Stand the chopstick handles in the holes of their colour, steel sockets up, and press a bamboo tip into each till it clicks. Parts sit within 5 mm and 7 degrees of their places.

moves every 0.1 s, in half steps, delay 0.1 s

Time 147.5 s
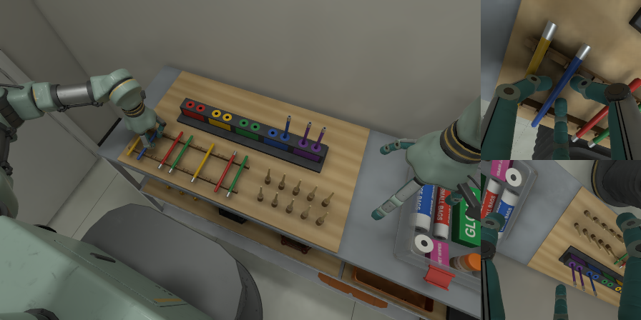C563 R572621296500600500406500534142t500418647i571541647m429541647e584580229 L419685367500600500581500558028t500522647i519489647m481489647e353617344

hold
hold
Lt500495500i496503501m504502500
Li495503500
Li495503500
Li493504498
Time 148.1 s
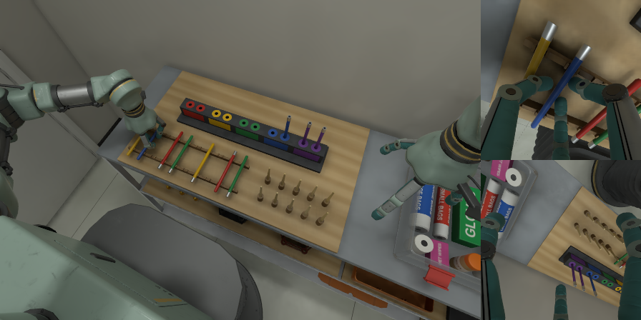C563 R572621296500600500406500534142t500418647i571541647m429541647e584580229 L419685367500600500581500558022t500519647i517491647m483490647e353617344

Li493504498
Li493504498
Li493504497
Li493504497m501501500
Lm502501500
Lt500499500m503500499
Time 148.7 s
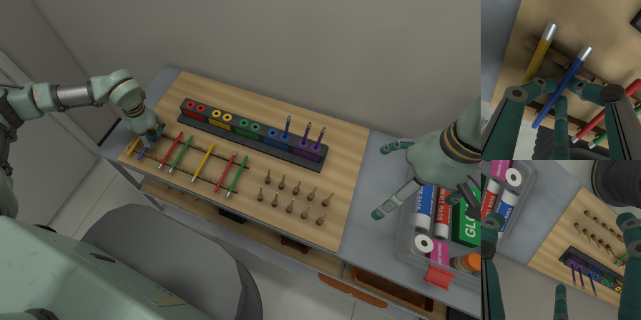C563 R572621296500600500406500534142t500418647i571541647m429541647e584580229 L418685367500600500581500558016t500518647i512493647m485492647e353617344

hold
Lm503499499
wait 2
L509472497
L526446497
L564416494501508491500
L598404490502518482500
L627404488502536465500
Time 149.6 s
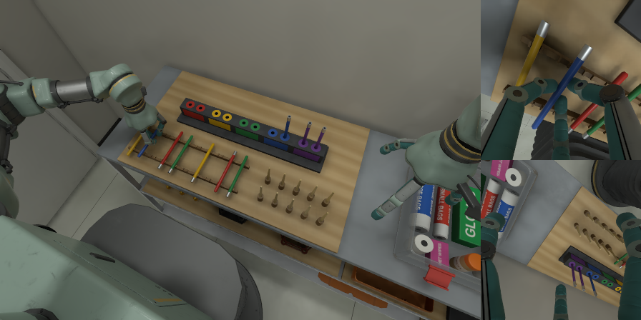C563 R572621296500600500406500534142t500418647i571541647m429541647e584580229 L422679367501600500582499557016t500517647i512493647m485492647e355615345

L644412486504550452500
L648426487508564440500
L651436488512572432500
L649446489516576426500e539552503
L648452493519578423500e547564500
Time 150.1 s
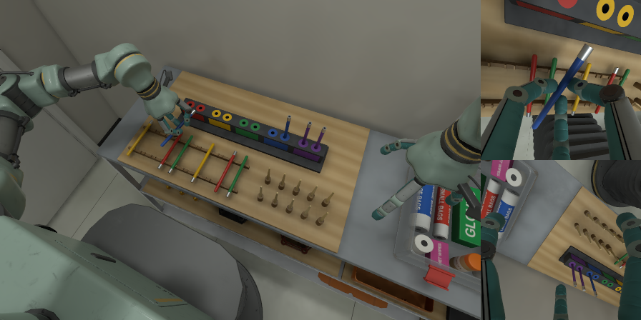C563 R572621296500600500406500534142t500418647i571541647m429541647e584580229 L450663365531595498592471527016t500517647i512493647m485492647e364615350

L647460494524574419500
L645466496527570416500
L644470497532562412500
L640476498535552409500
L635482498537538404500
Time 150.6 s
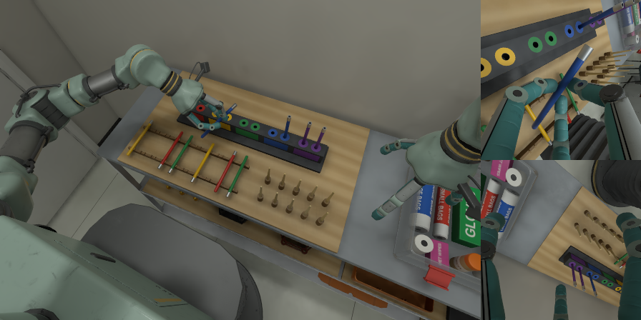C563 R572621296500600500406500534142t500418647i571541647m429541647e584580229 L481654363571568483564427477016t500517647i512493647m485492647e374628349

L629488498539522401500
L621496499533498403500
L611504500523478411500
L590514502513470436500
L565520502505470462500
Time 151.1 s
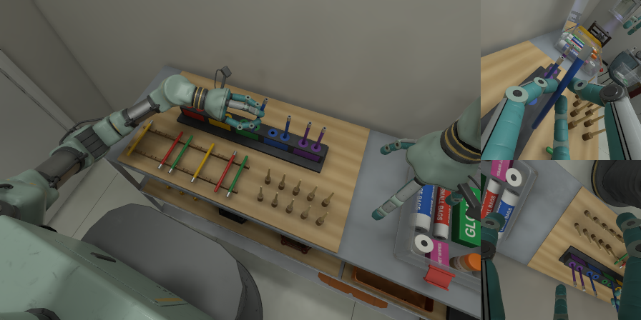C563 R572621296500600500406500534142t500418647i571541647m429541647e584580229 L508651363597516482506412452016t500517647i512493647m485492647e391653338

L537516502
L517508500
hold
hold
L497498499500498500500
